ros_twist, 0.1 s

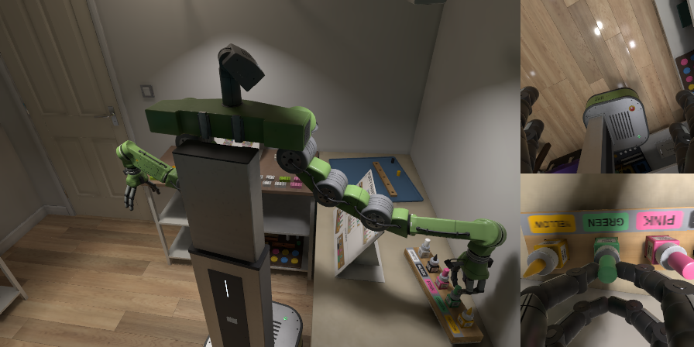R 36 -791 126, 2 -2 -100, 93 36 1, 11, tips 18 -13 146, 18 14 145, -18 5 142, -18 -4 142. L 77 543 187, 0 0 -100, 96 -30 0, 126, tips 18 74 147, 18 -74 147, -18 -74 147, -18 74 147. Base. Camera -840 -440 1061, 78 32 -54, 35 -94 -5

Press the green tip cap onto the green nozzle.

right_twist: {linear: {x: -0.002, y: 0.006, z: -0.024}, angular: {x: -0.02, y: 0.01, z: 0.00}}
right_gripper: {position: 0.001}
right_thumb: {thumb_x: 0.000, thumb_y: 0.000, thumb_z: 0.000}
right_index: {index_x: 0.000, index_y: 0.000, index_z: 0.000}
right_middle: {middle_x: 0.000, middle_y: 0.000, middle_z: 0.000}
right_ring: {ring_x: 0.000, ring_y: 0.000, ring_z: 0.000}
left_twist: {linear: {x: 0.000, y: 0.004, z: -0.002}, angular: {x: 0.00, y: 0.00, z: 0.00}}
left_gripper: {position: 0.126}
left_thumb: {thumb_x: 0.000, thumb_y: 0.000, thumb_z: 0.000}
left_index: {index_x: 0.000, index_y: 0.000, index_z: 0.000}
left_middle: {middle_x: 0.000, middle_y: 0.000, middle_z: 0.000}
left_ring: {ring_x: 0.000, ring_y: 0.000, ring_z: 0.000}
cmd_vel: {linear: {x: 0.000, y: 0.000}, angular: {z: 0.00}}
